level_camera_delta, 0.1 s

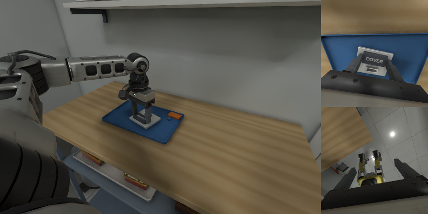R 289 62 6, 0 100 0, 71 0 -71, 110. L -75 346 492, 0 100 1, -74 0 67, 66. Base. Head 45 32. Camera 1230, 0 52 85, 100 0 0

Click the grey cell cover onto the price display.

R500500500 L500502500500500500488 B500500500 E499499
